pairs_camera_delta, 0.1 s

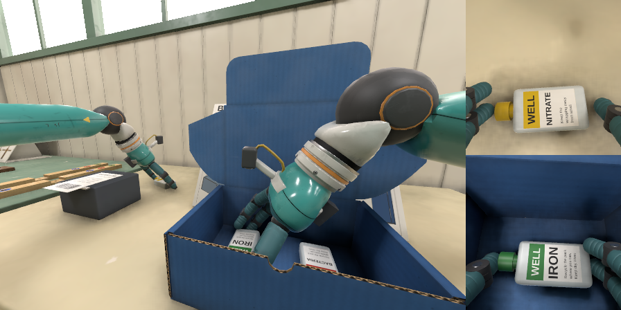R 12 134 236, -56 76 33, 24 -24 94, 82, tips 0 -50 145, 12 47 146, -12 51 146. L -233 83 550, 34 73 59, 73 19 -66, 101, tips 0 60 146, 12 -59 147, -12 -58 147. Base. Camera 998, 0 -98 -17

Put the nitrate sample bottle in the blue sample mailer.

R: position x=+0 y=+2 z=+0 rotation rx=-0.3 ry=+0.1 rz=-0.2 grip=-15 thumb thumb_x=+0 thumb_y=+5 thumb_z=+0 index index_x=+0 index_y=+0 index_z=+0 middle middle_x=+0 middle_y=-7 middle_z=+0 | L: position x=+0 y=+0 z=+0 grip=-2 thumb thumb_x=+0 thumb_y=-2 thumb_z=+0 index index_x=+0 index_y=+2 index_z=+0 middle middle_x=+0 middle_y=+3 middle_z=+1 | base forward=+0 left=+0 turn_left=+0.0
